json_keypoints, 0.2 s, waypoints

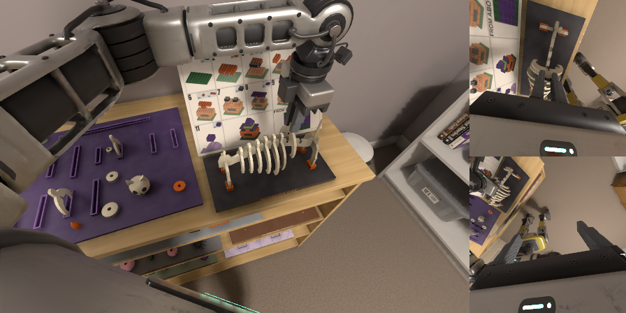R 316 -251 553, 0 0 -100, 0 -100 0, 110. L 474 -7 177, 0 -1 -100, -83 -55 0, 13. Base. Head 17 53. Camera 111 21 506, 58 17 -80, 29 -96 0
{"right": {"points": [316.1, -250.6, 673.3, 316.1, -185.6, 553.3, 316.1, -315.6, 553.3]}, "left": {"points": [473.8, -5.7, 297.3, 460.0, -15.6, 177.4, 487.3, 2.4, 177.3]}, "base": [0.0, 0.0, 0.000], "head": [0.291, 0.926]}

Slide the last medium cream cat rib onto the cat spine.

{"right": {"points": [316.1, -250.6, 673.3, 316.1, -185.5, 553.3, 316.1, -315.5, 553.3]}, "left": {"points": [473.8, -4.3, 296.1, 465.3, -10.7, 176.1, 482.0, 0.3, 176.0]}}
